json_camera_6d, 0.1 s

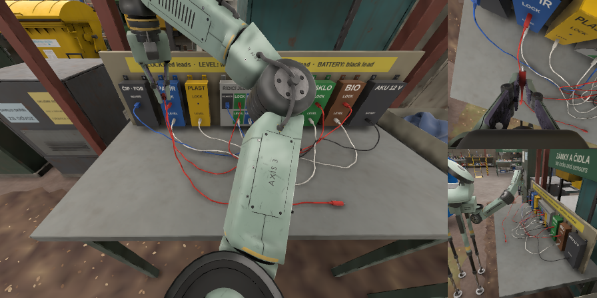R -181 -164 446, -4 70 72, 93 -24 29, 12. Base. Head 0 42. Camera 408, 0 -74 -67
{"arm": {"position": [-0.181, -0.164, 0.446], "rotation": [-0.375, -0.673, 0.638, 0.926, -0.245, 0.286], "gripper": 0.012}, "base": [0.000, 0.000, 0.000], "head": [0.001, 0.732]}

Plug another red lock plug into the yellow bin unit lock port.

{"arm": {"position": [-0.144, -0.181, 0.478], "rotation": [-0.226, -0.709, 0.668, 0.974, -0.153, 0.167], "gripper": 0.000}, "base": [0.000, 0.000, 0.000], "head": [0.002, 0.732]}
